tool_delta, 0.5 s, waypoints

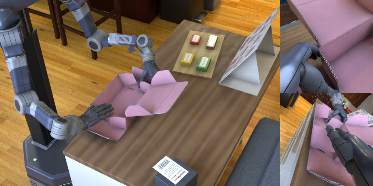R -249 1297 1206, 24 93 29, 60 -38 71, 29, tips 55 104 74, 27 144 97, 4 153 102, -18 145 98, -40 123 85. L -16 1294 1425, -26 85 -45, -62 21 76, 96, tips 17 13 123, 21 -96 126, 4 -106 125, -12 -106 122, -28 -105 102. Base. Camera 1320, -3 68 74, 100 4 0

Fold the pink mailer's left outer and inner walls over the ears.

R497500507500500500501t500500500m500499500r500500500 L498504516503500503489t493488502i500501501m500500500r500500500l500500501 B500500500
